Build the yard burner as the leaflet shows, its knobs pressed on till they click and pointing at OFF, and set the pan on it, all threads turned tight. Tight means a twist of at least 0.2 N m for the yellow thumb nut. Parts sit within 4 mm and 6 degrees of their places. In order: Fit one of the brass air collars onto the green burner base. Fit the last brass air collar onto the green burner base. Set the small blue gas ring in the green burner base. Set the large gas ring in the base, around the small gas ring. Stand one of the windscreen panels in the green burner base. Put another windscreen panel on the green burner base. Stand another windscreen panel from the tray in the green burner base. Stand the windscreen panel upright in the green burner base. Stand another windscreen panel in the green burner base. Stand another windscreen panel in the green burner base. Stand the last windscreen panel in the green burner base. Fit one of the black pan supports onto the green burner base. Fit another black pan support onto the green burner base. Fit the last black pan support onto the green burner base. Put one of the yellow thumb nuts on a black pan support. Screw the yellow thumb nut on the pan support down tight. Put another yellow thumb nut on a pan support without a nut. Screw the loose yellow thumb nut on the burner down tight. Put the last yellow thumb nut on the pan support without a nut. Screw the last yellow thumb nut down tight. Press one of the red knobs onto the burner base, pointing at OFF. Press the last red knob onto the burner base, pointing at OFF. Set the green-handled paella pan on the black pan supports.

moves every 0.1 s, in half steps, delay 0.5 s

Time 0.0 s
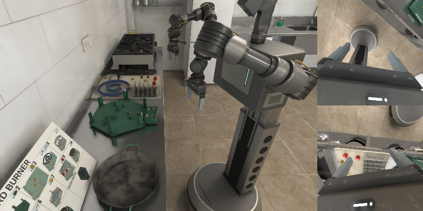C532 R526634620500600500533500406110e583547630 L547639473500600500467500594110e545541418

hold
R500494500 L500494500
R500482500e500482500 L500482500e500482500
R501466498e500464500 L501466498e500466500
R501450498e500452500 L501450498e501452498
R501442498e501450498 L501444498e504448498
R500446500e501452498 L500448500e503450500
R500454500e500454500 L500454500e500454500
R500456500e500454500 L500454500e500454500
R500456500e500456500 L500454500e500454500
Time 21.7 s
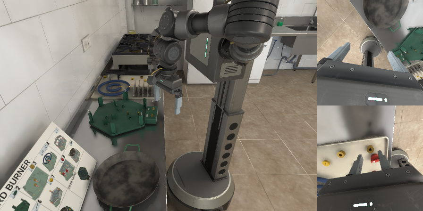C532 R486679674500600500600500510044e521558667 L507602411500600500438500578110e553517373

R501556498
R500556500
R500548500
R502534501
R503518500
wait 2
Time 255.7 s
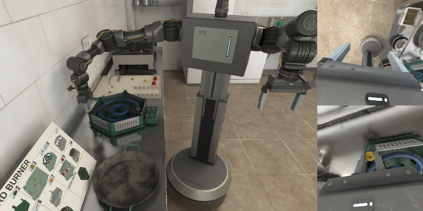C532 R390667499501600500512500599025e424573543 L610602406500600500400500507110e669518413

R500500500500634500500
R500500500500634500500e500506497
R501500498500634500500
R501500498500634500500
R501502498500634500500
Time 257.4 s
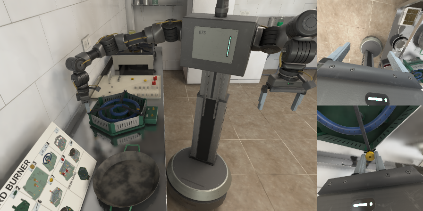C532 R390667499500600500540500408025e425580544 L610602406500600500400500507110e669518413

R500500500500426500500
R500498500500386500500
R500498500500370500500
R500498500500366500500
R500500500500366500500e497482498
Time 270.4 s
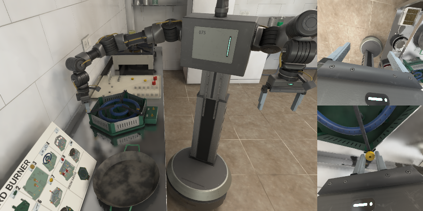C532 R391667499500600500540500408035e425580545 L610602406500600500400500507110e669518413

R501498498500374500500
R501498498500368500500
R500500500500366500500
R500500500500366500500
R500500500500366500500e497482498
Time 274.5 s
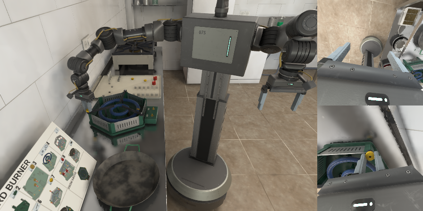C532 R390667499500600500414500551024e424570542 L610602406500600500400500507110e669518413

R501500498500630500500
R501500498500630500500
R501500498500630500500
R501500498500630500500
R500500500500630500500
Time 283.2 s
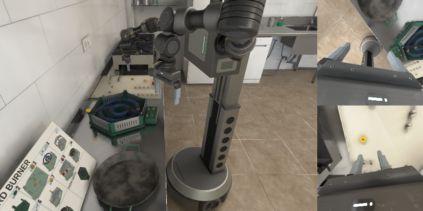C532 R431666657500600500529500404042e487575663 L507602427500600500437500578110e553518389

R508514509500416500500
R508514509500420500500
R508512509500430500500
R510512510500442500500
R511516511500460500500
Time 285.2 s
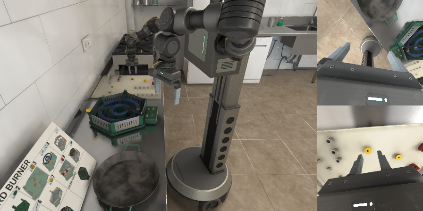C532 R439679666500600500599500517042e490576665 L507602427500600500437500578110e553518389

R498550499
R500536500
R501518498
hold
hold
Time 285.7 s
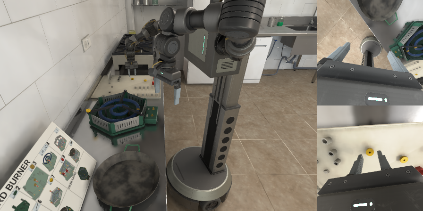C532 R437686665500600500598500517042e487579662 L507602427500600500437500578110e553518389

R500500500500500500460
R500500500500500500460
R500500500500500500460
R500500500500500500461
hold
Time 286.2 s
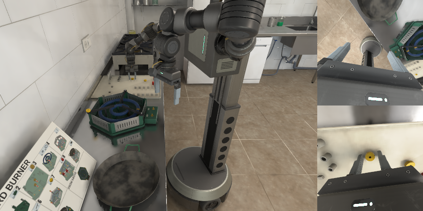C532 R437692665500600500598501517042e485584659 L507602427500600500437500578110e553518389

hold
hold
hold
R501476498
R500454493500496500500e507464518
R497440468500478500500
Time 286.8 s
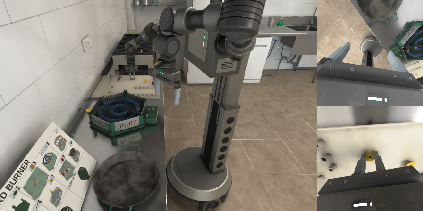C532 R437692665500600500598501517025e485585659 L507602427500600500437500578110e553518389

R499444439501458498500
R497456422501438498500
R495468421500424500500
R494478422498418499500
R496482424498416499500
R497484425498416499500
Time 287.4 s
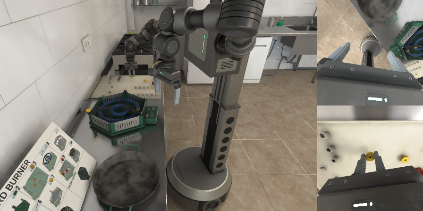C532 R436684661499600500596501526025e486579662 L507602428500600500437500578110e553518389

R497484425500416500500
R497482425500416500500e471482475
R496482426500416500500
R495482428498416499500
R497484432498418499500
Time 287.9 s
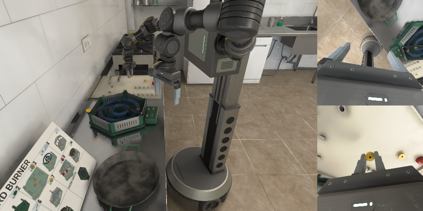C532 R436677642500600500561500579025e484574660 L507602427500600500437500578110e553518389

R497486432500418500500
R499486433500418500500
R499486436500416500500
R497484435500416500500
R498486438500416500500
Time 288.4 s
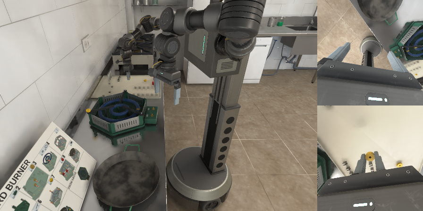C532 R435673624501600500494500600025e477571654 L507602427500600500437500578110e553518389

R496486439500416500500e474484462
R497486442498416499500e472478458
R497486442498416499500
R499488446500418500500
R498490448500416500500
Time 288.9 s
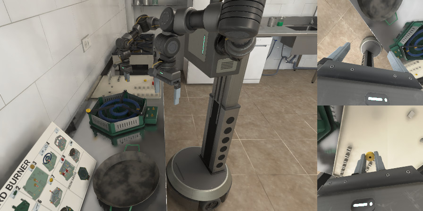C532 R435670608500600500431500573025e471569646 L507602427500600500437500578110e553518389

R498488450500416500500
R498488450500416500500
R498488450500420500500
R498488448500426500500
R499488446500438500500
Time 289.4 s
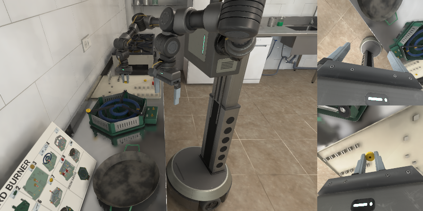C532 R434667594500600500401500510025e464565636 L507602427500600500437500578110e553518389

R498486443498452499500
R498488450498472499500
R498490460500488500500
R499494472
R499496479
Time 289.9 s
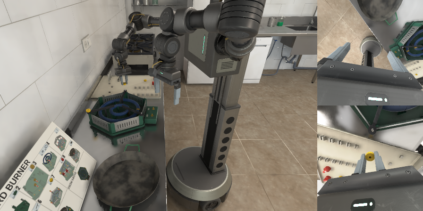C532 R434664582500600501416500447025e460561626 L507602427500600500437500578110e553518389

R500498487
R500498490
hold
R500498497
hold
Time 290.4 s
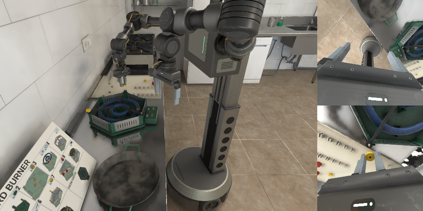C532 R433662571500600501426500432025e457559617 L507602427500600500437500578110e553518389

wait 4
R510506493
R520512487500498500500
R521516486
R512514491
R505510496
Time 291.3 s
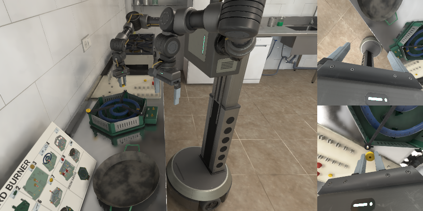C532 R433661570500600500426500433025e456559615 L507602427500600500437500578110e553518389

R503504500
hold
hold
hold
R500500500
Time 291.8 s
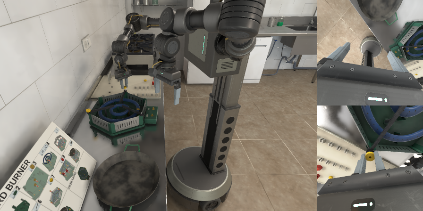C532 R436664567500600501427500432025e456561614 L507602427500600500437500578110e553518389

R500504500
R500506500
R500508500
R500508500
R500508500
R500510500
R500508500
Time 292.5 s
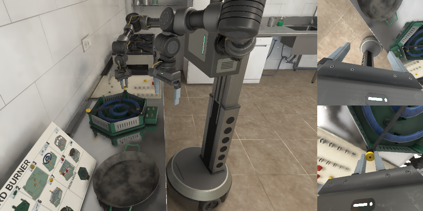C532 R437665567500600500427500432025e456562614 L507602427500600500437500578110e553518389

hold
R500504500
hold
hold
R500504500500550500500e504502505
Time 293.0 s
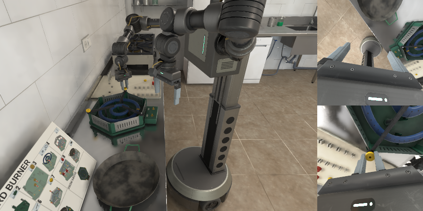C532 R437667567500600500427500432025e456563614 L507602427500600500437500578110e553518389

R500504500500600500500
R500504500500630500500
R500504500499634502500
R500504500499636502500
R500504500500636500500
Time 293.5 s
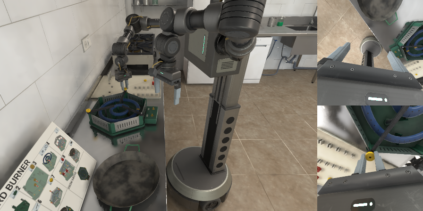C532 R437667567500600500426500433025e456563614 L508602427500600500437500578110e553518389

R500504500500636500500
R500504500500636500500e505520509
R500504500500636500500
R500504500500636500500
R500504500500634500500
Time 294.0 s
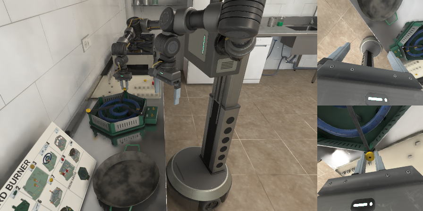C532 R437667567500600500405500532025e457568616 L507602427500600500437500578110e553518389

R500504500500636500500e502508501
R500504500500636500500
R500504500500636500500e498494499
R500504500500634500500
R500504500500634500500e500506497
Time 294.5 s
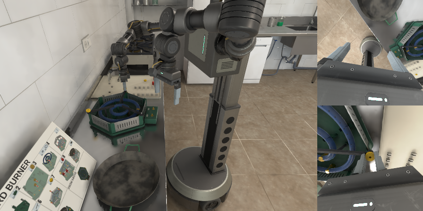C532 R436667567500600500488500599025e458573618 L507602427500600500437500578110e553518389

R500504500500636500500e498496496
R500504500500634500500
R500504500500634500500e498500496
R500504500500634500500e500504497
R500504500500636500500e500504497
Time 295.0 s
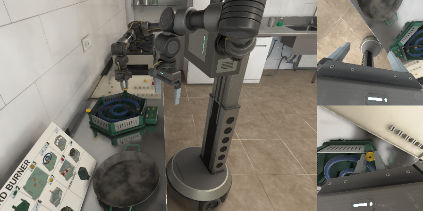C532 R437667567500600500584500554025e458574619 L508602427500600500437500578110e553518389

R500504500498634499500e498500496
R500504500498634499500
R500504500500626500500
R500504500500586500500
hold
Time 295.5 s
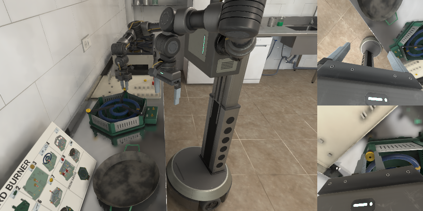C532 R437667567499600500585501447025e458574618 L508602427500600500437500578110e553518389

hold
hold
R500500500
hold
hold
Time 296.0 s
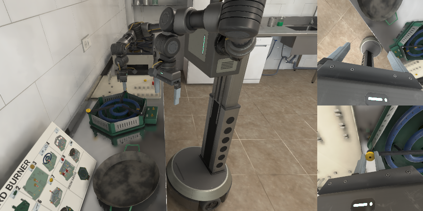C532 R437667567500600500509500400025e458576619 L507602427500600500437500578110e553518389

hold
R500500500500500500511
hold
hold
hold
R500500500500496500500
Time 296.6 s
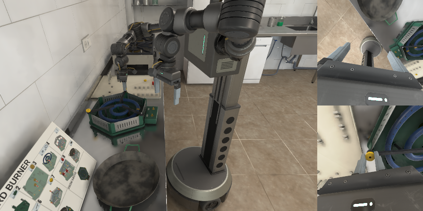C532 R437667567500600500508500400025e458576619 L507602427500600500437500578110e553518389

R500500500500460500500
R500498500500412500500
R500498500500378500500
R500498500498368499500e495476496
R500500500500368500500
R500498500500366500500
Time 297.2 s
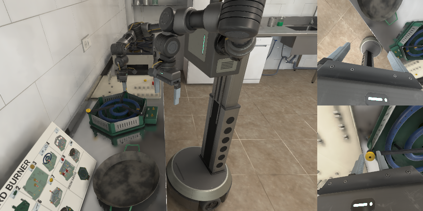C532 R437667567500600500508500400036e458576619 L507602427500600500437500578110e553518389

R500498500500366500500e495478491
R500500500500366500500
R500500500500366500500
R500500500500366500500e494476488
R500498500500366500500
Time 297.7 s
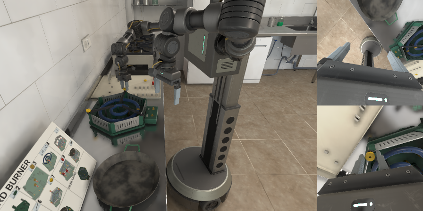C532 R437667567500600500584500446036e458572618 L507602427500600500437500578110e553518389

R500500500500366500500
R502500501500368500500
R500500500500366500500e494474485
R500500500500364500500
R500498500500366500500e497482490
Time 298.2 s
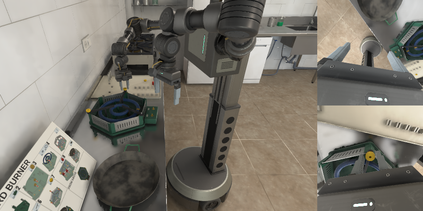C532 R437667567500600500585500552036e457567616 L507602427500600500437500578110e553518389

R500498500500366500500
R500500500500366500500e499500502
R500500500500366500500
R502500501500366500500e500502503
R500500500500366500500e500498497
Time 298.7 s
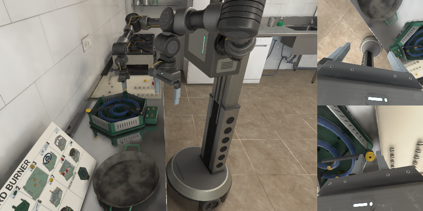C532 R436667567500600500490500599036e456561613 L507602427500600500437500578110e553518389

R500500500500366500500e500504503
R500500500500366500500
R502502501500370500500
R500498500500406500500
R500500500501456498500
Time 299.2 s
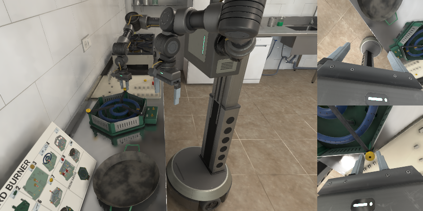C532 R437667567500600500406500534036e455560612 L507602427500600500437500578110e554518389

hold
R500500500500500500500
hold
hold
R502500501500500500465
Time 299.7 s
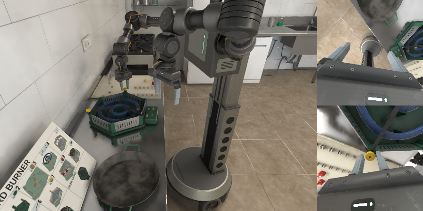C532 R437667567500600500423500436036e455558611 L507602427500600500437500578110e553518389

hold
hold
hold
R500500500500518500500
R500500500500564500500
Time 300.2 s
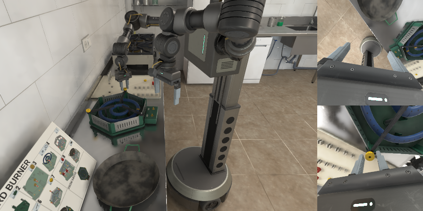C532 R436667567500600500426500432036e455558611 L507602427500600500437500578110e553518389

R500500500500608500500
R500500500500630500500
R500500500500632500500
R500500500500634500500
R500500500500634500500
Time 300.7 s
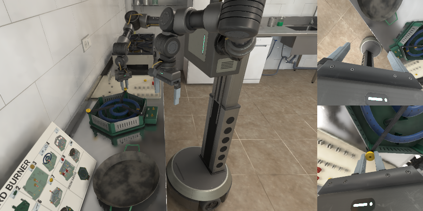C532 R437667567500600500424500435025e455558611 L507602427500600500437500578110e553518389

R500500500500634500500
R500500500500632500500
R500500500500634500500e504522508
R500500500500634500500
R500500500500634500500
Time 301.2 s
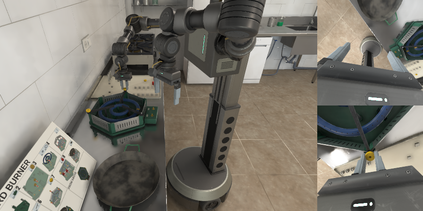C532 R437667567500600500404500529025e456564614 L507602427500600500437500578110e553518389

R500500500500632500500
R500500500500632500500e504516505
R500500500500634500500
R500500500500636500500e500502500
R500500500500634500500
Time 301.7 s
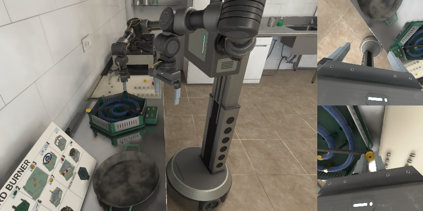C532 R437667567500600500485500599025e457570617 L507602427500600500437500578110e553518389

R500500500500634500500e500500500
R500500500500634500500e498494499
R500500500500632500500
R500500500500634500500e498498496
R500500500500634500500
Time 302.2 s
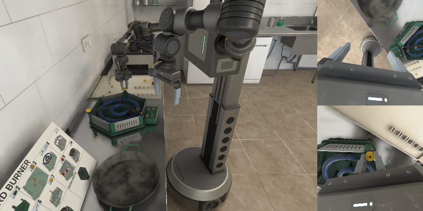C532 R437667567500600500582500557025e458574619 L507602427500600500437500578110e553518389

R500500500500614500500
R500500500500570500500e500504500
hold
hold
hold
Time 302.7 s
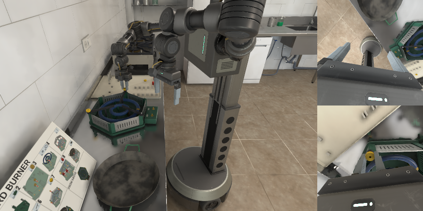C532 R437667567500600500587500450025e458574619 L507602427500600500437500578110e553518389

R500500500500500500510
hold
hold
hold
R500500500500496500500
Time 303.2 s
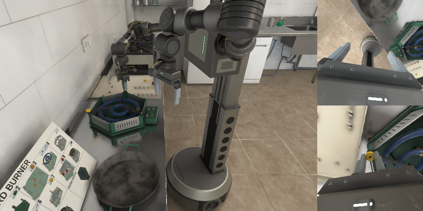C532 R437667567500600500550500413025e458575619 L507602427500600500437500578110e553518389

R500500500500460500500
R500498500500412500500
R500498500500378500500
R500498500500368500500
R500498500500366500500e495472491
R502500501500366500500
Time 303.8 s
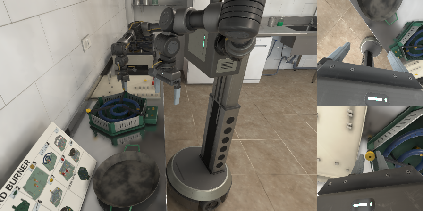C532 R437667567500600500550500414035e458575619 L507602427500600500437500578110e553518389

R502500501500366500500
R502500501500368500500
R498498499500368500500
R500500500500366500500e494474485
R500500500500366500500
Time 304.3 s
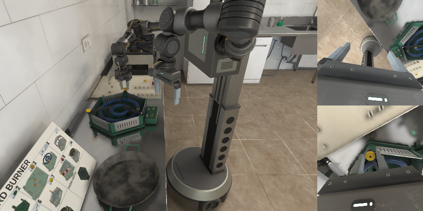C532 R437667567500600500599500488035e457571618 L507602427500600500437500578110e553518389

R500500500500366500500
R500498500499368502500
R500498500500366500500
R500498500500366500500
R500500500500366500500e498488493
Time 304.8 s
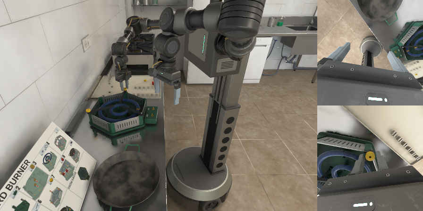C532 R436667567500600500554500584035e456566615 L507602427500600500437500578110e553518389

R500500500500368500500e500502503 Le500502500
R502500501500366500500
R502500501500366500500e500502503
R500500500500366500500
R500500500500368500500e500504503
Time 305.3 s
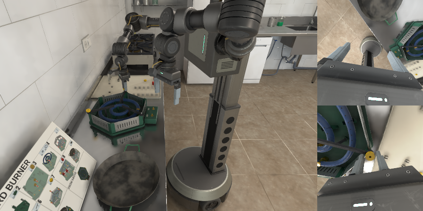C532 R437667567500600500447500585035e455560612 L507602427500600500437500578110e553518389

R500500500500370500500
R500500500500406500500
R500500500501454498500
hold
hold
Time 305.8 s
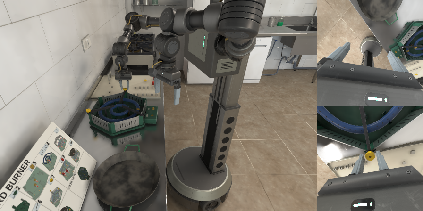C532 R437667567500600500401500490035e455560612 L507602427500600500437500578110e554518389

hold
R502500501500500500465
hold
hold
R500500500
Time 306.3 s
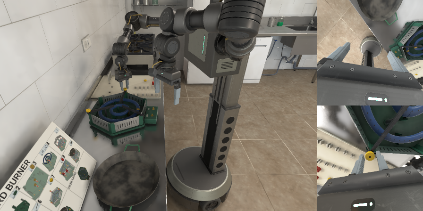C532 R437667567500600500427500432035e455559611 L507602427500600500437500578110e553518389

R500500500500520500500
R500500500500564500500
R500500500499606502500
R500500500499628502500
R500500500499632502500
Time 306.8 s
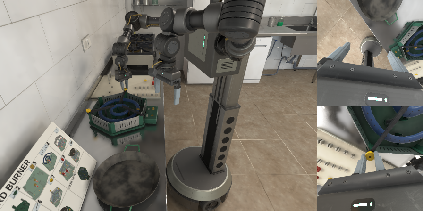C532 R437667567500600500427500432024e455559611 L507602427500600500437500578110e553518389

R500500500500634500500
R500500500500634500500
R500500500500636500500
R500500500500634500500e504520508
R500500500500634500500
